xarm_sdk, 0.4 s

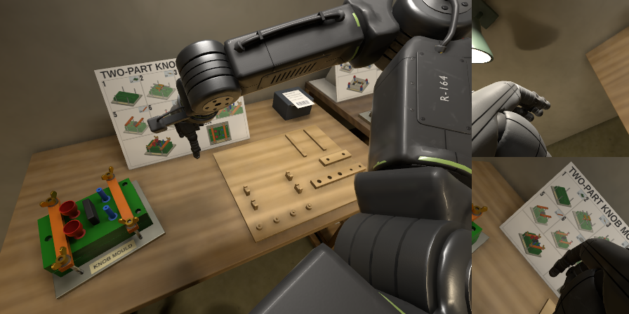R 445 -185 229, 0 0 -100, 100 -9 0, 41, tips 13 2 105, 13 75 105, 6 36 62, -8 34 55, -18 33 50. L 476 342 345, 0 0 -100, -100 0 0, 81, tips 13 10 103, 18 -89 104, 3 -90 105, -11 -90 102, -24 -88 86. Base. Head -38 46. Camera 116 -50 536, 55 -43 -72, -62 -78 0
right.set_servo_cartesian([444.7, -184.8, 228.9, 179.8, -0.2, 84.8])
right.set_gripper_position(431)
right.move_thumb(12.7, 2.4, 104.9)
right.move_index(12.9, 75.3, 105.5)
right.move_middle(5.6, 36.4, 62.1)
right.move_ring(-8.1, 34.2, 55.2)
right.move_little(-17.9, 32.5, 50.2)
left.set_servo_cartesian([475.9, 342.3, 345.4, 179.9, -0.1, -90.0])
left.set_gripper_position(850)
left.move_thumb(12.6, 10.3, 103.3)
left.move_index(17.7, -89.0, 104.3)
left.move_middle(3.4, -89.5, 105.2)
left.move_ring(-10.6, -90.1, 102.1)
left.move_little(-23.7, -87.9, 85.7)
base.move(0.0, 0.0, 0.0)
head.move(-38.3, 45.7)

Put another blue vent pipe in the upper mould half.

right.set_servo_cartesian([441.8, -197.5, 231.4, 180.1, 0.3, 79.8])
right.move_thumb(12.8, 2.3, 104.6)
right.move_index(12.9, 75.5, 105.4)
right.move_middle(5.6, 36.2, 61.8)
right.move_ring(-8.1, 34.1, 55.2)
right.move_little(-17.7, 32.5, 50.3)
left.set_servo_cartesian([476.2, 342.8, 345.1, 179.9, 0.0, -90.0])
base.move(0.1, 0.0, 0.0)
